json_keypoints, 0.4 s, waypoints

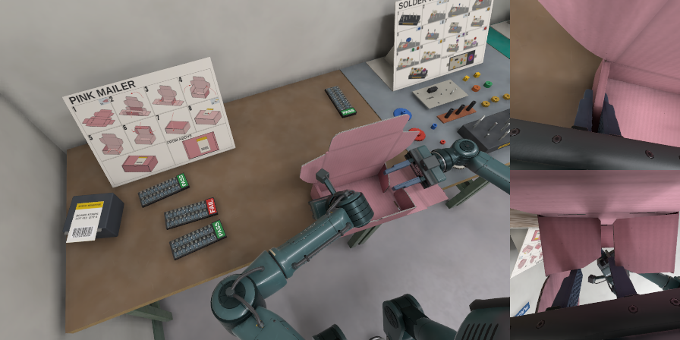R 474 -139 873, 5 99 -16, -98 1 -20, 39. L 499 72 843, 52 -2 -85, -5 -100 0, 9. Base. Camera 228 334 1572, 51 -15 -85, -35 -94 -5
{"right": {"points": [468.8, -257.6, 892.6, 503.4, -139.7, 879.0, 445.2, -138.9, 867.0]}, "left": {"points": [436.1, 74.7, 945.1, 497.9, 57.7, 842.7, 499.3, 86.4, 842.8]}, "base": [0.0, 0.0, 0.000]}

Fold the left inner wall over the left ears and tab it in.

{"right": {"points": [468.4, -258.1, 888.7, 503.5, -140.4, 873.8, 444.9, -139.7, 861.6]}, "left": {"points": [436.0, 76.6, 925.7, 497.6, 60.2, 823.1, 498.6, 88.1, 823.0]}, "base": [-0.1, 0.2, 0.000]}
